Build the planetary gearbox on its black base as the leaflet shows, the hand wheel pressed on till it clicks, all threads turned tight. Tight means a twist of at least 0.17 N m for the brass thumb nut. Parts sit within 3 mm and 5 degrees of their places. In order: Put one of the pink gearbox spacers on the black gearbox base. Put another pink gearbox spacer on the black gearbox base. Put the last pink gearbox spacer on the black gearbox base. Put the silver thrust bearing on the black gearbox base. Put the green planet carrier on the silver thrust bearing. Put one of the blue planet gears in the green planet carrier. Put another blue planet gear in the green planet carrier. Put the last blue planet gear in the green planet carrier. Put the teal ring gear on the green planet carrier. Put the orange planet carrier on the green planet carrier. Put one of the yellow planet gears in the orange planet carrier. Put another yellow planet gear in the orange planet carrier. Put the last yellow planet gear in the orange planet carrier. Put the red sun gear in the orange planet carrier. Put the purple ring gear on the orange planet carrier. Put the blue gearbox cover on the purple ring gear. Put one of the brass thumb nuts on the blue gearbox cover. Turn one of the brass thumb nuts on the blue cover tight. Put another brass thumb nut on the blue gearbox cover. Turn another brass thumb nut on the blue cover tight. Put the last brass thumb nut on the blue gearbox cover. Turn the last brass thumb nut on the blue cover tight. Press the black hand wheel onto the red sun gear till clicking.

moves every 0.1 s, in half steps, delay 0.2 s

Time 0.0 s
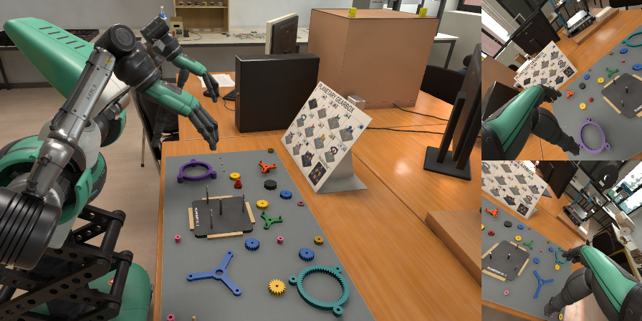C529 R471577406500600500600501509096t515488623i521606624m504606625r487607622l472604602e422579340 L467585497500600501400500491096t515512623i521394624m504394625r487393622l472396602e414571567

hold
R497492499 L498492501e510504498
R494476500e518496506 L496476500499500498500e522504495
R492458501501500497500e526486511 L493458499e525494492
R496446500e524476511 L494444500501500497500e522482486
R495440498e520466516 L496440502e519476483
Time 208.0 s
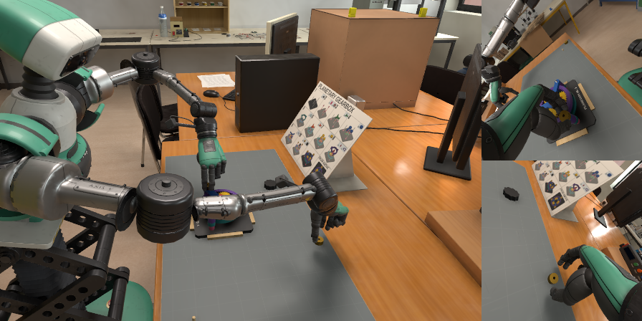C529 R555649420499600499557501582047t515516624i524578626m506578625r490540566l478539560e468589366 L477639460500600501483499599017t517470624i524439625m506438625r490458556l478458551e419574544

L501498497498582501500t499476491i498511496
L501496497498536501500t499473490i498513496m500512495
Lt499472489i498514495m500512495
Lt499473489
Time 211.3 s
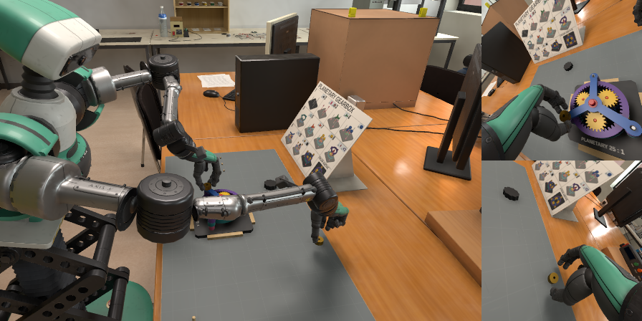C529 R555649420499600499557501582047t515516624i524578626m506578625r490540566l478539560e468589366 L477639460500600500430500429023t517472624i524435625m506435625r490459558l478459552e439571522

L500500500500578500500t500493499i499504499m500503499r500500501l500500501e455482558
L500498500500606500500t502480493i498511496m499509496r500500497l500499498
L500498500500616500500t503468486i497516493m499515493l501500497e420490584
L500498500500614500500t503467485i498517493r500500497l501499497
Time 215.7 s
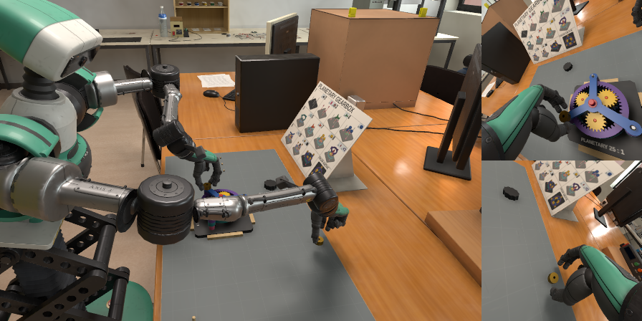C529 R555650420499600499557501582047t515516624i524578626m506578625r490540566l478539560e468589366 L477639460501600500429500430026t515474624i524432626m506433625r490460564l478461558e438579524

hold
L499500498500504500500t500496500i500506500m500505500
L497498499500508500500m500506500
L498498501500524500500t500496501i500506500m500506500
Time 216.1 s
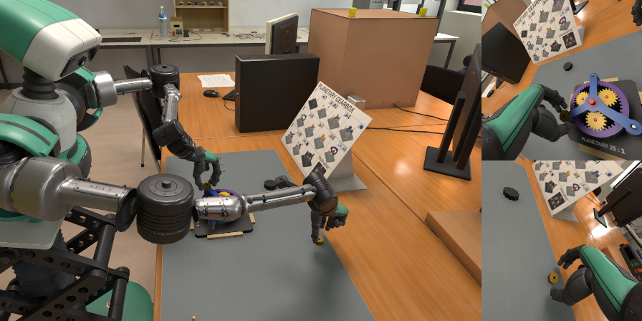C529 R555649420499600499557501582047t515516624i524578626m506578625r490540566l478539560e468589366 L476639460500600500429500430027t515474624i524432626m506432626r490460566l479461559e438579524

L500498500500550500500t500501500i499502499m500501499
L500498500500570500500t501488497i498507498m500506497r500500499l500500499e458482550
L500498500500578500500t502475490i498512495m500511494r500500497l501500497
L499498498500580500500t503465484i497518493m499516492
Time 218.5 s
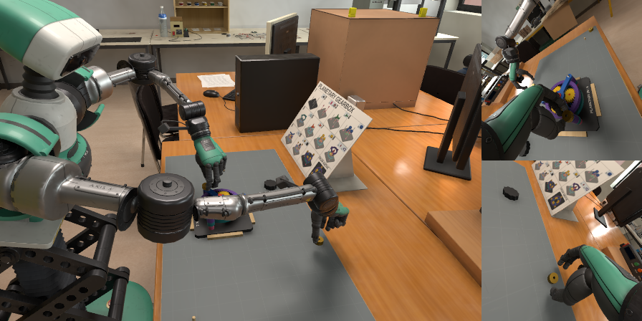C529 R555650420499600499557501582047t515516624i524578626m506578625r490540566l478539560e468589366 L477639460502600500445501584013t507467623i524437626m506440624r490459559l479460554e414575547

L498502501501468502500t502501500i500499500l500500502
L498500501501444502500t499500500e502504499
L498500501501424502500t498499500
L500500500498408501500
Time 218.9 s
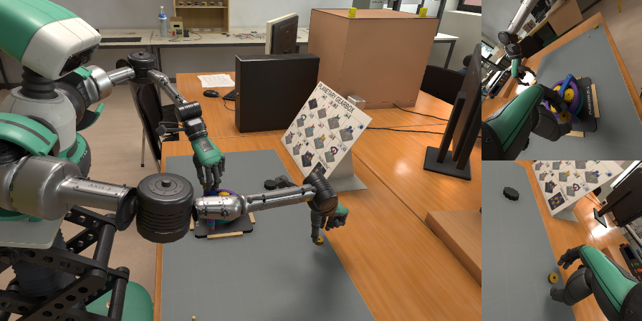C529 R555649420499600499557501582047t515516624i524578626m506578625r490540566l478539560e468589366 L476639460502600500436501577027t517475625i524432625m506433625r490460566l479461559e413573547

L502498499498396501500
L501500497500390500500e571506448
L499498498502390499500
L500500500502390499500e582508422
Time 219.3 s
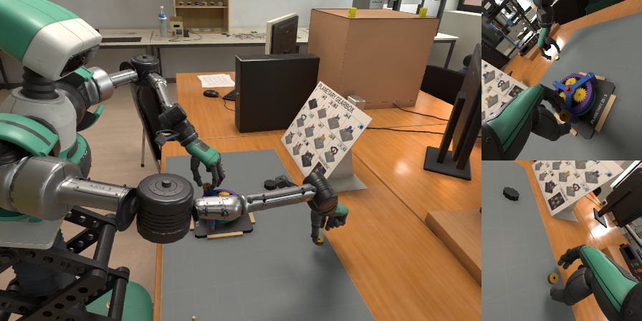C529 R555649420499600499557501582047t515516624i524578626m506578625r490540566l478539560e468589366 L476639460500600500403500525026t515474625i524433625m506433625r490460566l479461560e418576544

L498500501503392501500
L497500499503424501500
L497498499503466501500
hold
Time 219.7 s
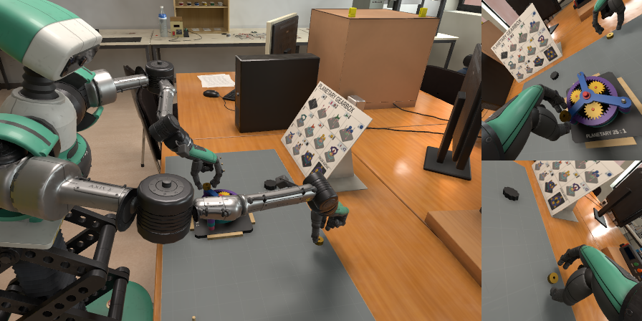C529 R555649420499600499557501582047t515516624i524578626m506578625r490540566l478539560e468589366 L476639460500600499414500449026t515474625i524433625m506433625r490460566l479461560e434578530

hold
hold
hold
L500500500500506500500t500495499i500504500m500504500
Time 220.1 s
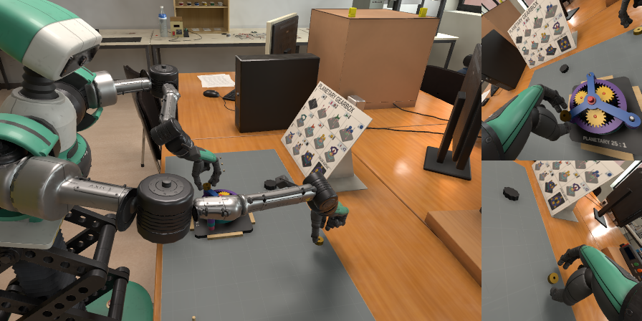C529 R555649420499600499557501582047t515516624i524578626m506578625r490540566l478539560e468589366 L476639460500600500423500437026t515474625i524433625m506433625r490460566l479461560e437579526

L500500500500516500500t500494499
L500500500500542500500t500495500i500505500m500504500e476486530
L502498499500566500500t500499500i499500500m500499500
L500498500500578500500t501487496i499506498m500505498r500500499l500500499
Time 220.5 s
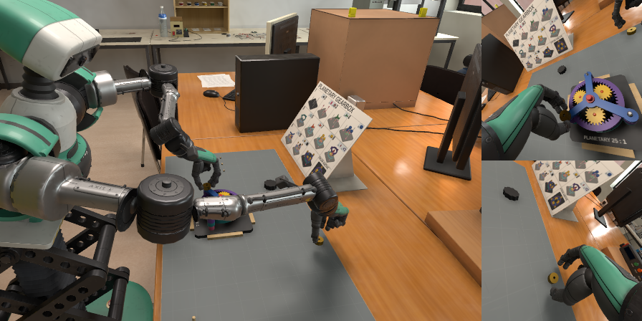C529 R555649420499600499557501582047t515516624i524578626m506578625r490540566l478539560e468589366 L476639460500600501417500444020t515471624i524436625m506436625r490460566l479461560e436579527

L500500500500580500500t502473490i498512496m500511495r500500497l500500497e442492559
L501500502499578498500t503466485i498516494m499516493l501500497
L501500502499574498500r500500497
L503498501497548499500t498467485i498516494m500515493r500500497l501499498
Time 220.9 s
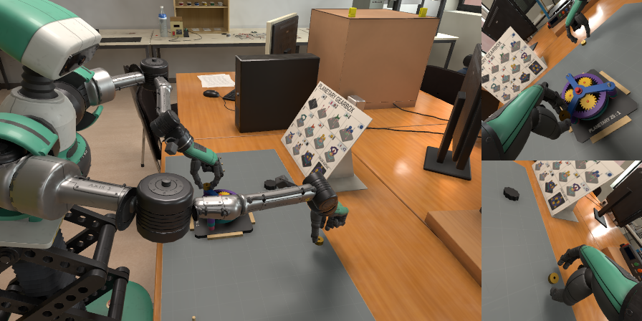C529 R555649420499600499557501582047t515516624i524578626m506578625r490540566l478539560e468589366 L476639460500600501400500495016t518468624i523438625m506437624r490460564l479461558e427577538

Ll500500498
L502498499500504500500t493469486r500500497l500500498
Lt492469485m500513494l500500498
Lt491470486i497515494r500499497l500499498
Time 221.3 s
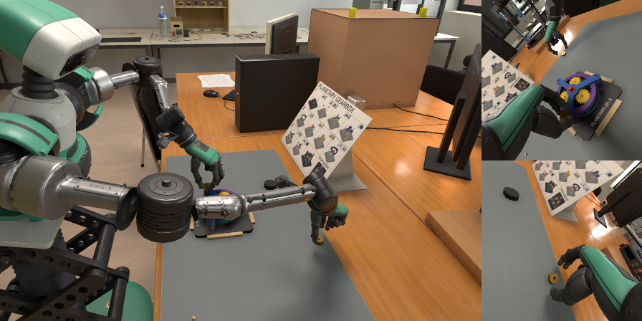C529 R555649420499600499557501582047t515516624i524578626m506578625r490540566l478539560e468589366 L476639460500600500403500522013t524467624i524438625m505439624r490460561l479460555e419577544

Lt490472487i497514495m500512495l500499498
Lt493479492i498511496m500509496
Lt497493498i500504499m501503499r500501501l500501500
L499496498t501500500i501500500m501500500l500501501
Lt501501500i500499500m500499500
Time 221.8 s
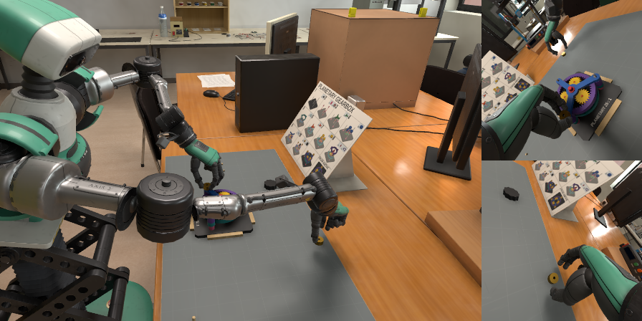C529 R555649420499600499557501582047t515516624i524578626m506578625r490540566l478539560e468589366 L476639460500600501403500523014t522467624i524438625m505439624r490459558l479459552e419577544

L499498498t500501500i500498500m500498500
Lt499501500i500497500m500498500
Lt499502500i500497500m500497500
Lt499502499i500499500
hold
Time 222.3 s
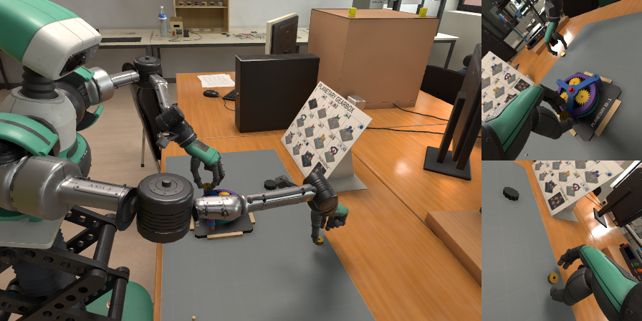C529 R555649420499600499557501582047t515516624i524578626m506578625r490540566l478539560e468589366 L476639460500600500403500523019t523470624i524436625m505436625r491460559l478460553e419576544

Lt497502500i500499500r500500503l500500502
Lt495502501m501499500l501501503
Lt494505501i499495500m501495500l501502503
L500498500r500500502l501501503
Lt497503500r500500502
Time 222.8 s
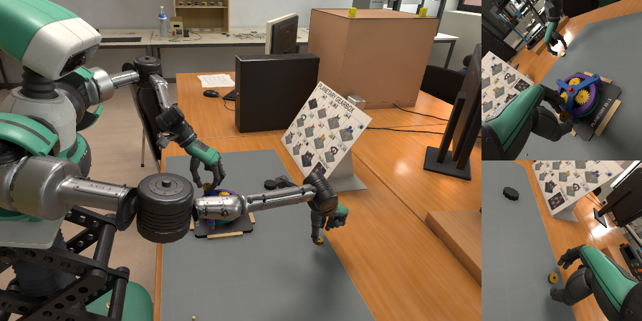C529 R555649420499600499557501582047t515516624i524578626m506578625r490540566l478539560e468589366 L476639460500600500403500523025t520473624i524434625m505434625r491460561l478461555e419576544

Lr500500502
Lt499501500i500499500r500500502l500500501
hold
Lr499500502l500499501
Lr499499501
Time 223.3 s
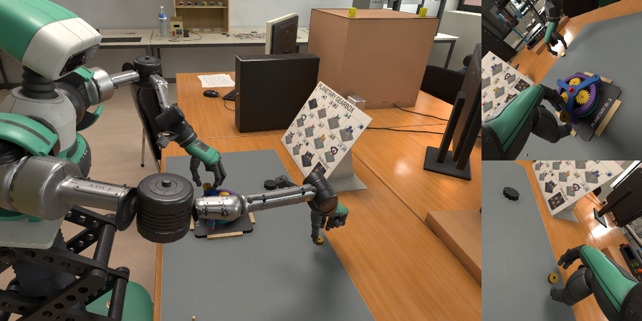C529 R555649420499600499557501582047t515516624i524578626m506578625r490540566l478539560e468589366 L476639460500600500403500523034t515477624i523429625m506429625r491461565l479462559e419576544

hold
Lt500497500i500502500m500502500
L498500501t500491500i500507500m500507500
L499502503t500497500i500503501m500502501
Lt501487497i499505499m500505499r500500499l500500499
L500502500t503471489i498514496m500513495r500500497l500500498
Lt505458479i497522492m499521490l500500497
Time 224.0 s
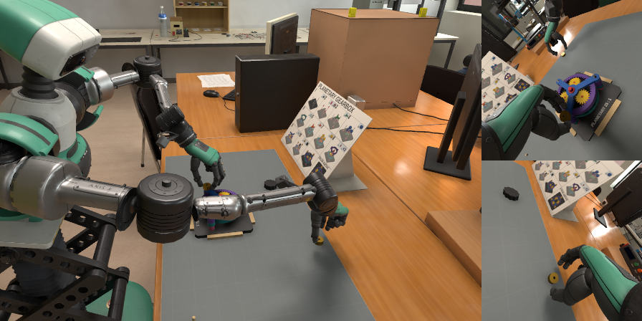C529 R555649420499600499557501582047t515516624i524578626m506578625r490540566l478539560e468589366 L476639460500600500403500523024t515472624i524433625m506434625r490460566l479461559e419577544

Lt506457476i498521491m499520490r500500497
Li498522491m499520490r500500497l501499498
L503498501500504500500t506457476m500520490l501499498e498492501
L502498499500520500500r500500497l501499498e490490507
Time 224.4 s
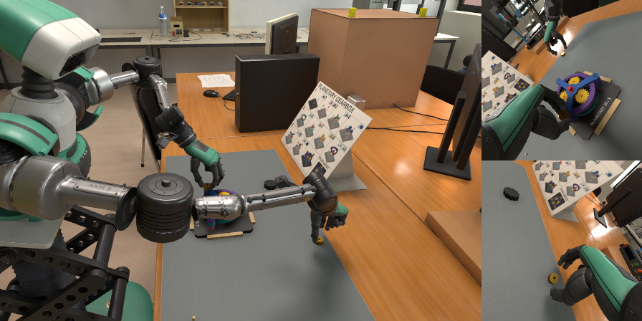C529 R555649420499600499557501582047t515516624i524578626m506578625r490540566l478539560e468589366 L476639460500600500403500523015t516467623i523437624m505437624r490460563l479461556e419577544

L504498498500538500500t505459477i495520492m502518491l500500498
L503498497500550500500t502462480i495518493m500516492r500499497l500500498
L500498494499550498500t499465483i495517494m499513494l500500498
L500498494499532498500t497469485i496516494m499511495r500499498l500499498
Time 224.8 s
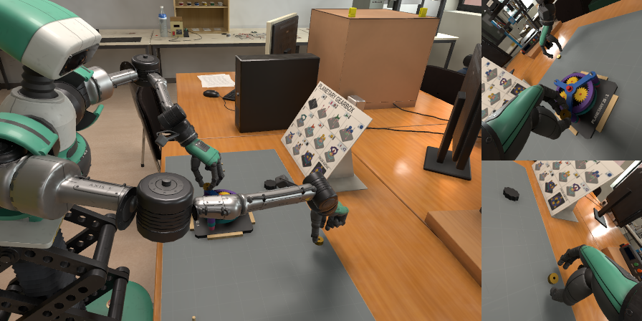C529 R555649420499600499557501582047t515516624i524578626m506578625r490540566l478539560e468589366 L476639461500600501407500535015t520467624i526437625m506439624r490460559l479460554e417575545

Lt496471487i497516494m501509496r500499499
L500498496498504501500t495472488i498515495m501508496r500499499l500499499
Lt494472488r500499499
Lt493472488r500499499
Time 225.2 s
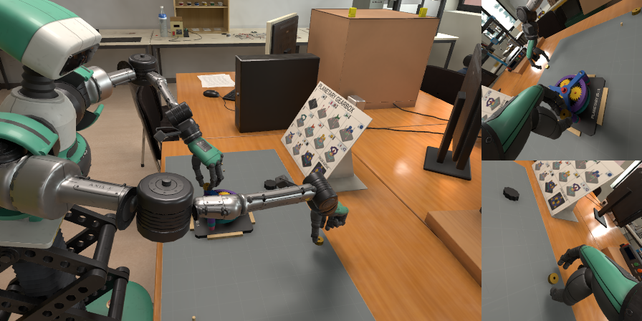C529 R555649420499600499557501582047t515516624i524578626m506578625r490540566l478539560e468589366 L476639461501600501417500555015t521467624i523436625m505440624r490459557l478459551e414575547

hold
R499502498t500503500i500496500m500497500 Lt495478491i499512496m501506497
R500512500t500505500i500494500m500495500 Lt498492498i500504499m500502499
R502524499i500494500m500495500 Lt500501500i500499500m500499500
R502528499t500504500i500493500m500495500 Lt500501500i499498500m500499500
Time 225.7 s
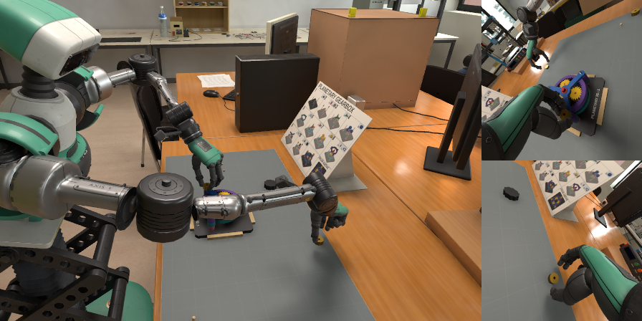C529 R555650420499600499557501582044t515517624i524576626m506577625r490540566l478539560e468589366 L476639461501600501417500556015t521468624i523436625m505440624r490458556l478458551e414575547

R499524498t500504500i500493500m500495500 L499496498t500501500i499498500m500498500
R497514499t500504500i500493499m500495500 L500482500t500501500i500497500m500498500
Rt500504500i500493499m500495500 L502470510500498500500t499506500i500494500m500494500r500501502l500501501
Rt500504500i500494500m500495500 L510468533500494500500t496512500i501489500m501488501
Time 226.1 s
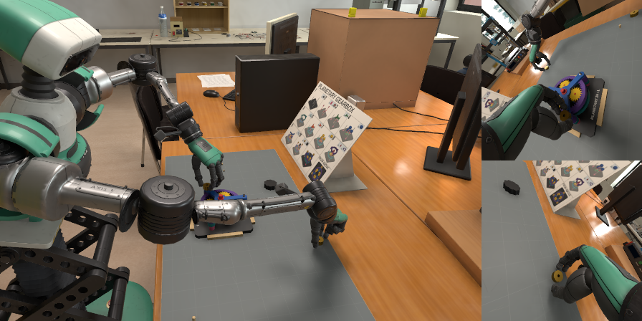C529 R555655420499600499557501582031t515522624i524567626m506570625r490540566l478539560e468591368 L476639460500600500417500556021t521471624i523434625m504437624r490458556l478458551e414575547

Rt500505500m500495500 L520474557500488500500t495516500i501485500m501483501r500502506l501502505e468486516
R500500500t500505500i500495500m500495500 L529482573500484500500t496517500i501483500m501482501l501501504
Rt499500500i500499500m500495500 L532492580500482500500i500489500m501487500l501502504
Rt500499500m500495500 L531496584500482500500t498507500i500496500r500500502l501501503
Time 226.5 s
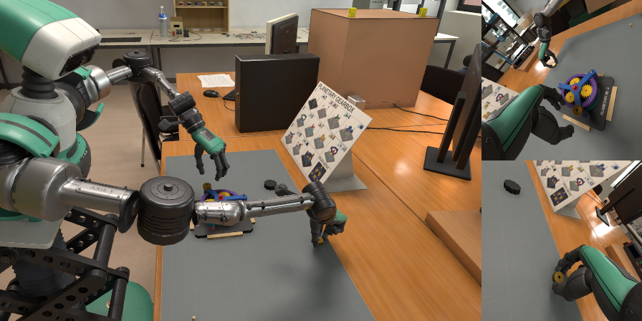C529 R555655420499600499557501582021t515527625i524562626m506564625r490540566l478539560e468592368 L479633468501600500414500551049t517485624i524420625m505422625r490460560l478460554e410573549

Rt500505499i499497499m500499499r500500499 L531496584500482500500r500500502
Rt501512497i499494498m500498498r500500498l500501498 L531496584502482499500t499501500r500500502l500500502
R500498500r500500497l501500497 L533496584503482501500r500500502
R500484500t501512497i499494498m500496498r500500497l501501497 L533496584501482502500r500500502
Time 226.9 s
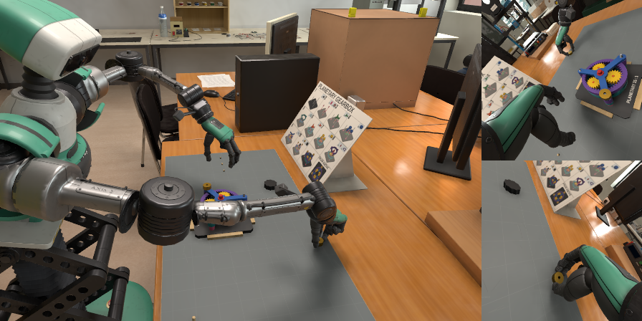C529 R555655420499600499557501582019t515526625i524560626m506561625r490540566l478539560e468592368 L486632486501600500408501539067t515494624i524412625m506413625r490460564l479461558e402574553

R495470504r500500497l501501497 L531496584500482500500l500499501e483496505
R476462515500492500500t502511497i499493498m500495498r500500497 L531496584500482500500
R449464528500484500500r500500497l500500498 L531494584502482499500
R429472538500480500500t503512497r500500497l500500498e492478445 L531496583500482500500
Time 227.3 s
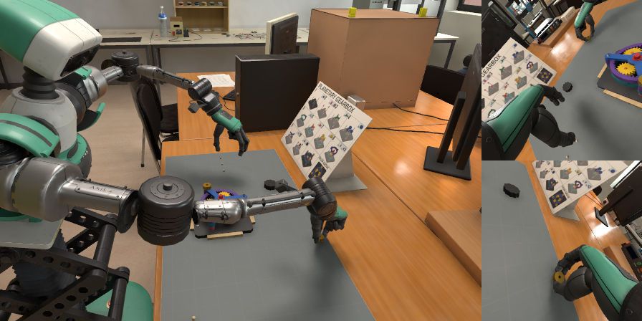C529 R555652421499600499557501582017t514528624i524560626m506562625r490540562l479540556e468591367 L493631504500600501404500527067t515494624i524412625m506413625r490460566l479461559e398574554

R417478546500478500500t502513497i498492498m499494498l500500498e491480452 L531496578500484500500
R414472547500476500500t502515496i498491497r500501497l500501498e493482462 L524496562500486500500
R416460548501474502500l500501498e493480473 L518496542502490499500
R419454545501474502500l500501498e496480480 L507498521
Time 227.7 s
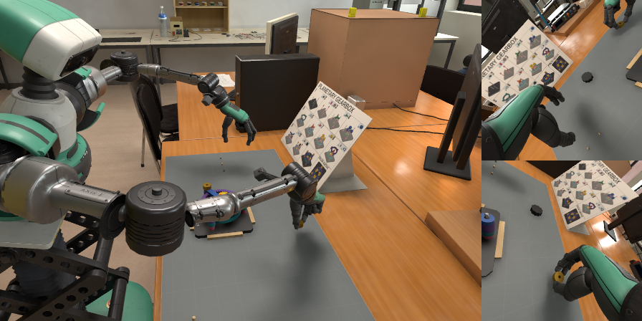C529 R540646429500600499544501590017t515529624i524560626m506561625r490540559l479540553e467586356 L499631521499600501401499515067t515494624i524412625m506413625r490460566l479461560e396574554

R421450544501474502500t503515496r500501499e496478486 L503498507
R419456545501474502500
R416464548501474502500
R420480547500476500500r499501499
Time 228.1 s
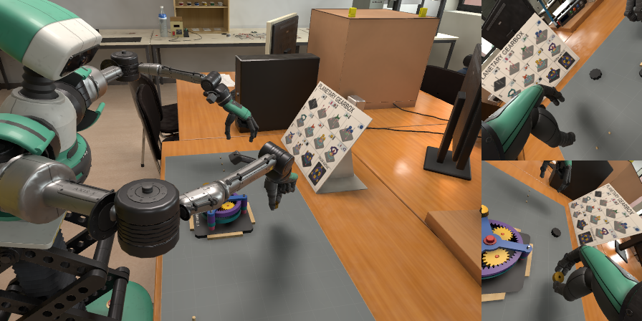C529 R523637438500600499527501596017t515529624i524560626m506561625r490541557l478541551e466582351 L501631525499600501401499512067t515494624i524412625m506413625r490460566l479461560e397574554

R429492543500480500500
R448504531501486502500
R470510517501492502500
R487506505
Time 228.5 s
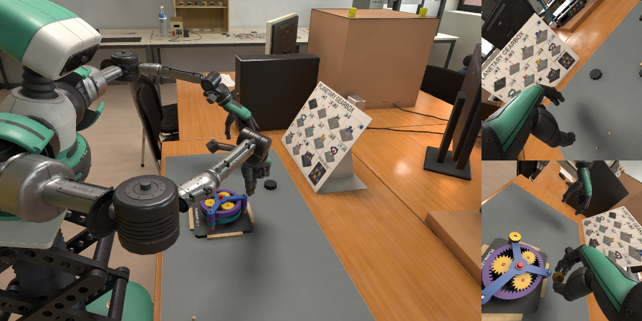C529 R507633448500600499511501599017t515529624i524560626m506561625r490542556l478541551e466580351 L501631525499600501401499512067t515494624i524412625m506413625r490460566l479461560e397574554

R496502502
hold
hold
hold
R500506500502500504500
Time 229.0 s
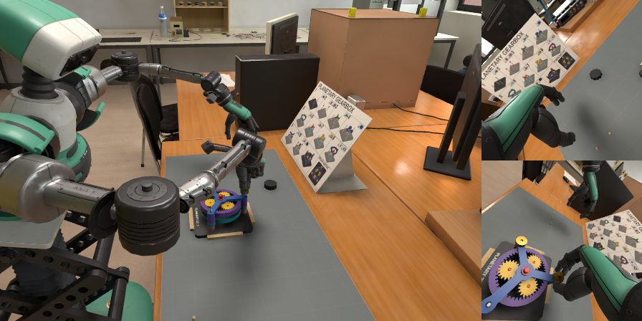C529 R504635449500600499509501600017t515529624i524560626m506561625r490542556l478541551e466581352 L501631525500600501401499512067t515494624i524412625m506413625r490460566l479461560e397574554

R499510503505500507500e501504502
R499512503
R500510500
hold
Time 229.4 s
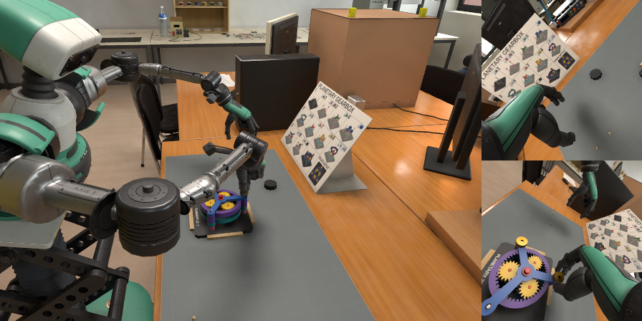C529 R504636449497600501509499600017t515529624i524560626m506561625r490542556l478541551e466582352 L501631525499600501401499512067t515494624i524412625m506413625r490460566l479461560e397574554

hold
R500500500
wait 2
R499500498497532499500
R499500498494564496500
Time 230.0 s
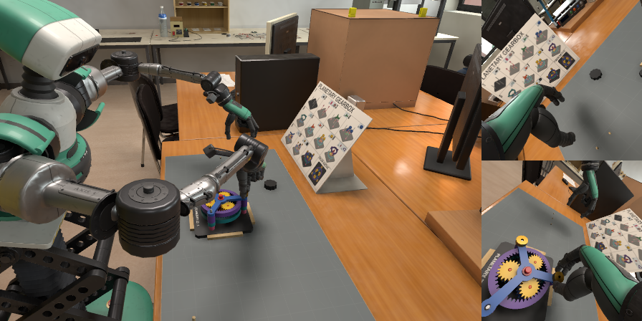C529 R504637449497600501509499600016t515529624i524560626m506561625r490542556l478541551e466583352 L501631525500600501401499512067t515494624i524412625m506413625r490460566l479461560e397574554

R498500496496580495500
R498500496498584496500e499476498
R499500498499588498500t502513496i498489496r500501500
R499500498498594501500
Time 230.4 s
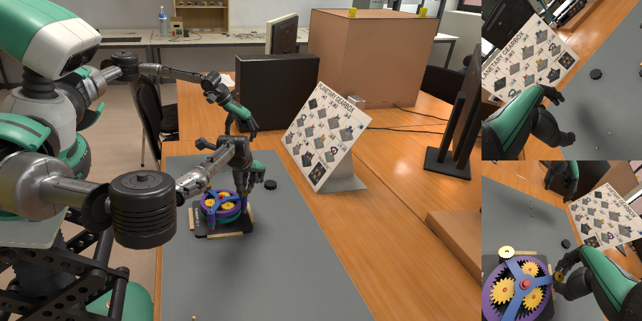C529 R504637449499600500551501586016t515530624i524561626m506561625r490542556l478541551e465577350 L501631525500600501401499512067t515494624i524412625m506413625r490460566l479461560e397574554

R499500498498602501500
R499500498500608500500e518496573
R499500498499610498500
R499500498497610499500e513502597
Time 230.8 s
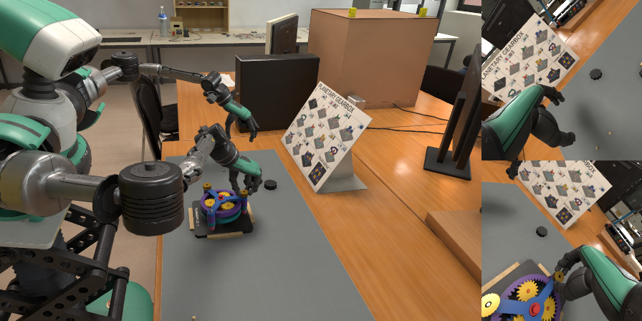C529 R505637449499600500594501534016t514530624i524560626m506561625r490543556l478541551e467576355 L501631525499600501401499512067t515494624i524412625m506413625r490460566l479461560e397574554

R499500498498608501500
R497500499498608501500
R497502499498608501500e494514600
R497502499498608501500e487486597
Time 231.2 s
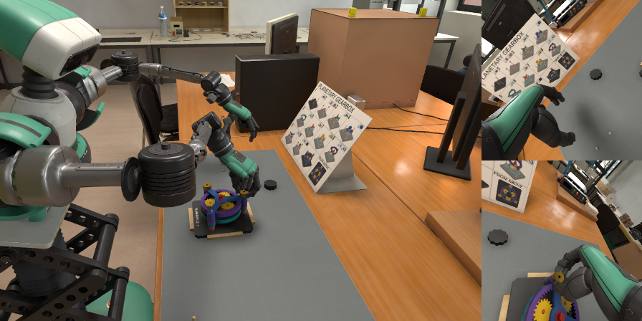C529 R505637449500600500590500457016t515529624i524560625m506561625r490543556l478541551e469576374 L501631525500600501401499512067t515494624i524412625m506413625r490460566l479461560e397574554

R497500499500604500500e483480588
R497500499500572500500
R497500499500532500500
L499498498
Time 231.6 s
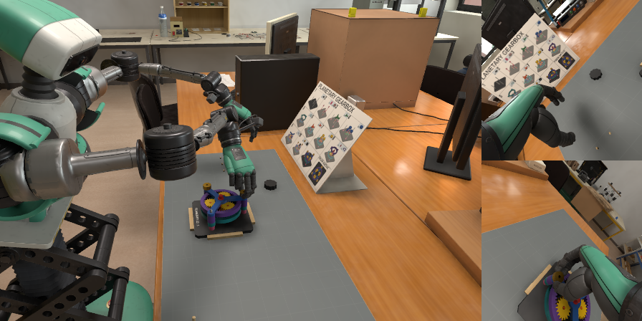C529 R505637449501600499537499407016t515529624i524560625m506561625r490543556l478541551e467576393 L501631525499600501401499512067t515494624i524412625m506413625r490460566l479461560e397574554

hold
hold
R498500501500492500500t502512497i498491497m500496498
R499498503500482500500t501505499i499496499m500498499
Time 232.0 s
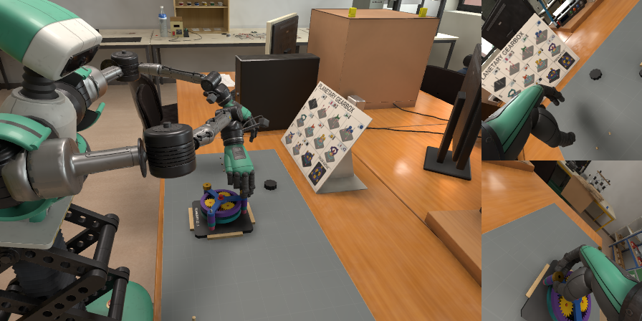C529 R505637449501600499530499404016t515529624i524560625m506560625r490543556l478541551e466576396 L501631525500600501401499512067t515494624i524412625m506413625r490460566l479461560e397574554

R501498502500446500500t500499500i500501500m500501500e509478464
R501500502500408500500m500501500
R500500500500386500500t500498500i500501500m500502500e513464412
R500500500501384502500t500498500i500501500m500502500
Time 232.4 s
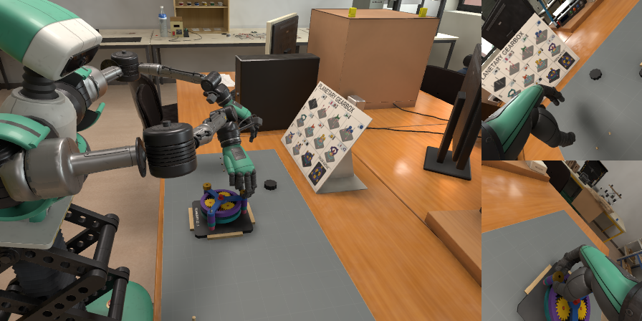C529 R505637449501600499553499415019t515528624i524562626m506562625r490543556l478541551e467575393 L501631525499600501401499512067t515494624i524412625m506413625r490460566l479461560e397574554

R499498498501384502500e501472400
R497498499500386500500
R497498499502386499500t500501500
R500498500503386501500e485500409
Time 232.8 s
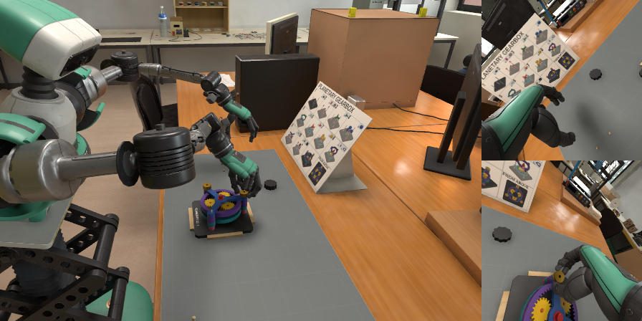C529 R505637449500600499598500483023t515526624i525563626m506564625r490543556l478541551e469568374 L501631525500600501401499512067t515494624i524412625m506413625r490460566l479461560e397574554

R500498500503394501500
R500498500503402501500i499499499e486498445
R499500498501410502500
R502498499502416499500
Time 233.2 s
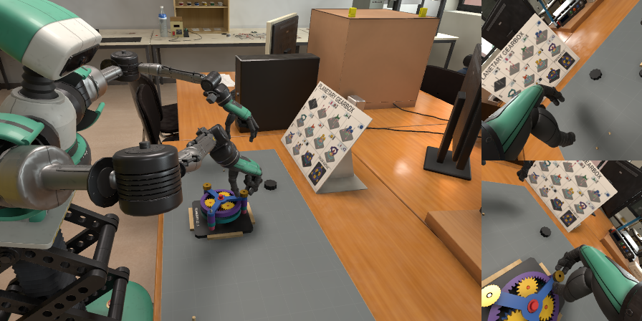C529 R504638449499600499582501557022t515527624i525564626m505564625r490543556l478541551e466568356 L501631525500600501401499512067t515494624i524412625m506413625r490460566l479461560e397574554

R503496501503422501500
R503498501501420502500i500499500
R502498499501416502500
R502500499502410499500
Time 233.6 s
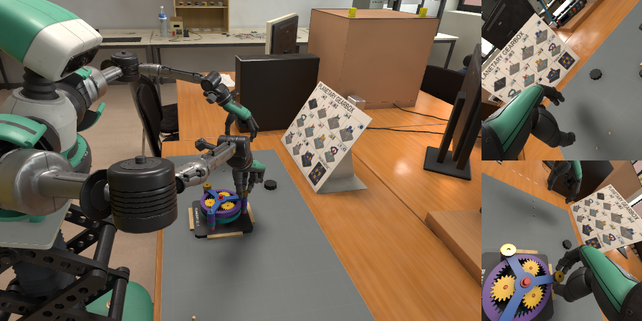C529 R504637449499600498535502594022t515527624i524563625m505564625r490543556l478541551e465571351 L501631525500600501401499512067t515494624i524412625m506413625r490460566l479461560e397575554

R502500499502400499500
R498500501500390500500
R498500501500386500500i500499500
R498500501500384500500e505502635
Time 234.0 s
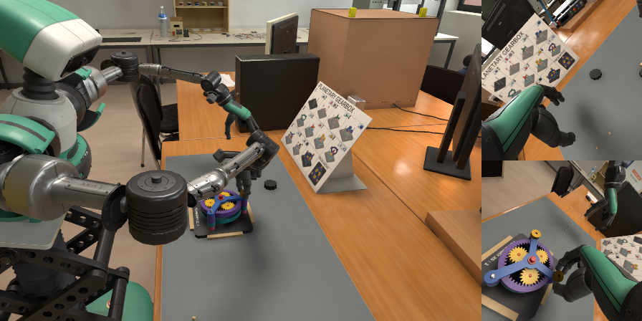C529 R505637449499600499468501595022t515527624i524564626m506564625r490543556l478541551e468582358 L501631525500600501401499512067t515494624i524412625m506413625r490460566l479461560e397575554

R498502501500388500500
R500498500499396498500
R499500498497430499500
R499498498497468499500
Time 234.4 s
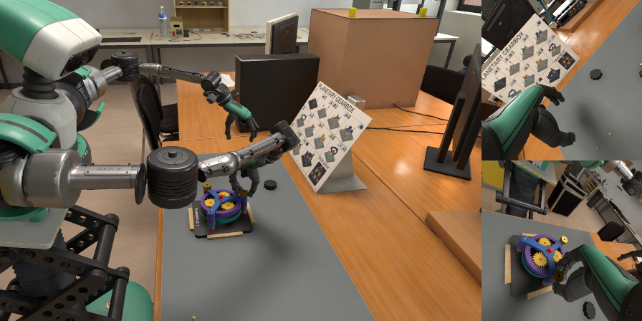C529 R504637449499600500409499542022t515527624i524563626m506564625r490543556l478541551e469584384 L501631525500600501401499512067t515494624i524412625m506413625r490460566l479461560e397574554

hold
Rt499502500
hold
hold
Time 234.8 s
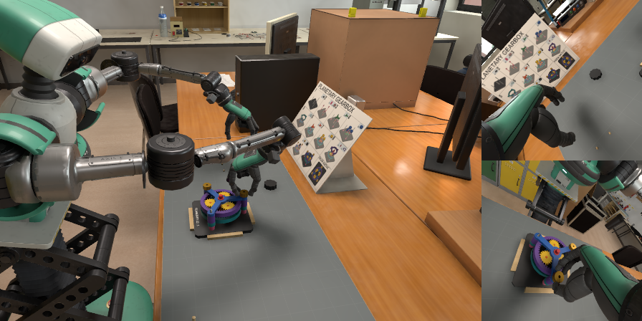C529 R504637449499600500402499520022t515526624i524563626m506564625r490543556l478541551e466584398 L501631525500600501401499512067t515494624i524412625m506413625r490460566l479461560e397574554

hold
Rt500501499
R500498500500502500500t501501500i500499500m501500500r500497510l501498509
R500498500500508500500t502512497i499494498m501495498r500497509l501498508
R503498501499526498500t503525492i498487496m500489496r500499504l500499504
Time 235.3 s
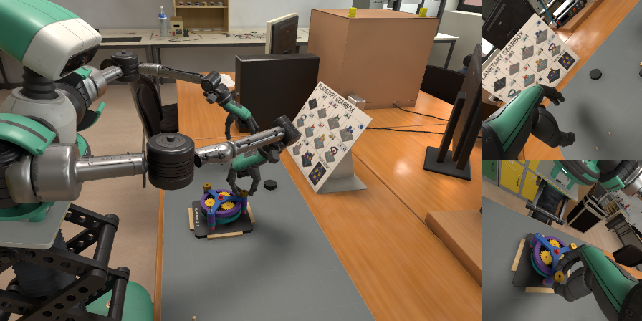C529 R504637449500600499402500520021t514527624i524563626m506564625r490543556l478541551e466584398 L501631525500600501401499512067t515494624i524412625m506413625r490460566l479461560e397574554

R502498499499562498500t503531488i497484494m499486494r500500497l500500498e523502406
R500498500500594500500i497483494r500500497
R499498498500610500500t504532486i496481492m499486493r500500497l501501498e509502353
R499498498502614499500t506531487i496482493m500487494r500500497l501501498
